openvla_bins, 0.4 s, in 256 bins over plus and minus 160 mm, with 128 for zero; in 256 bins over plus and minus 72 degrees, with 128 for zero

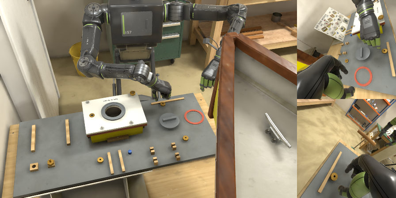R 67 -5 1443, -1 71 70, 97 -16 17, 22, tips 15 21 124, 15 73 125, 6 43 75, -10 40 67, -22 39 60. L 270 -60 1356, -1 72 69, 66 -52 55, 22, tips 15 -21 124, 15 -73 125, 7 -43 74, -10 -40 66, -21 -39 60. Base. Camera 1095, 1 -71 -70

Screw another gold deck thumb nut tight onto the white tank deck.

132 133 136 128 127 128 60 128 128 128 128 128 128 128 128 128 128 128 128 128 128 128 128 128 128 128 128 128 58 128 128 128 128 128 128 128 128 128 128 128 128 128 128 128 128 128 128
